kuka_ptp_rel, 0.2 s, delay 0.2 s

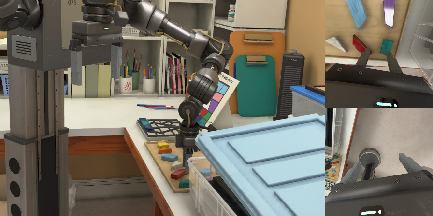R joints 133 39 -128 102 -75 30 146, 512 -349 468, 0 0 -100, 0 -100 0, 110. L joints 65 29 -101 101 -70 -26 20, 418 201 65, -1 0 -100, 66 -75 -1, 48. Torso joints 882. Base. Camera 1233 -1108 673, -56 79 -25, 81 59 5

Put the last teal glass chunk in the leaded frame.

R: PTP_REL {A1 -0.10, A2 0.02, A3 -0.11, A4 -0.27, A5 0.03, A6 0.01, A7 -0.28}
L: PTP_REL {A1 -0.11, A2 -0.29, A3 0.00, A4 -0.82, A5 0.22, A6 0.16, A7 -0.53}
